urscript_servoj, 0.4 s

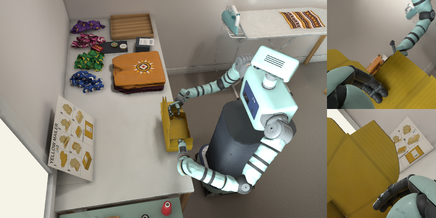R joints 10 20 -8 93 127 -46 6, 483 -116 70, 4 100 3, 99 -4 9, 21, tips 17 22 103, 18 53 104, 6 59 105. L joints 44 43 -24 85 135 -90 -40, 499 136 109, -2 -42 -91, 4 90 -42, 32, tips 12 -17 104, 18 -61 105, 4 -61 105. Torso joints 230. Base. Camera 754 754 1368, -13 -57 -81, -99 16 4
servoj([0.1789, 0.3468, -0.1389, 1.6266, 2.2126, -0.7980, 0.1080]) # right
rq_move(187) # right
set_thumb([0.017, 0.022, 0.103]) # right
set_index([0.018, 0.053, 0.104]) # right
set_middle([0.006, 0.059, 0.105]) # right
servoj([0.7696, 0.7451, -0.4122, 1.4898, 2.3530, -1.5637, -0.6959]) # left
rq_move(155) # left
set_thumb([0.012, -0.017, 0.104]) # left
set_index([0.018, -0.061, 0.105]) # left
set_middle([0.004, -0.061, 0.105]) # left
set_torso([0.230])
set_base([0.000, 0.000, 0.0000])

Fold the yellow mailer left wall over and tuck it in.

servoj([0.1806, 0.3441, -0.1398, 1.6078, 2.2214, -0.8058, 0.1102]) # right
rq_move(197) # right
set_thumb([0.014, 0.023, 0.103]) # right
set_index([0.018, 0.053, 0.103]) # right
set_middle([0.004, 0.056, 0.104]) # right
servoj([0.8113, 0.7101, -0.4526, 1.4949, 2.2848, -1.5313, -0.6547]) # left
rq_move(153) # left
set_thumb([0.013, -0.017, 0.104]) # left
set_index([0.018, -0.062, 0.105]) # left
set_middle([0.003, -0.062, 0.105]) # left
set_base([0.000, 0.000, -0.0002])
